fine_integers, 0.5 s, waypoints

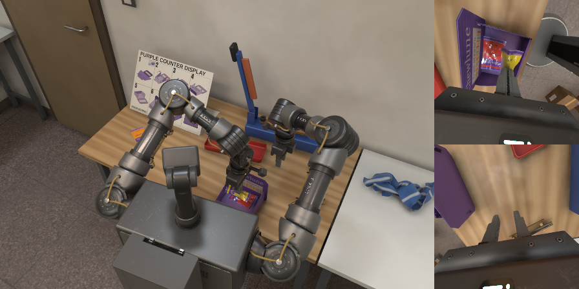R 560 -138 131, 0 0 -100, 99 -16 0, 31. L 380 -29 113, 0 1 -100, -99 16 0, 2. Base. Camera -423 -307 1244, 63 28 -72, 38 -92 -3
55979,-13837,13115,-23912,-20361,-19,3052,37973,-2870,11343,-20327,23913,74,190,0,0,0

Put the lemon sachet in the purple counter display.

55986,-13822,13103,-23913,-20360,-14,3052,38023,-2727,7817,-20254,24055,-3,352,19,0,2
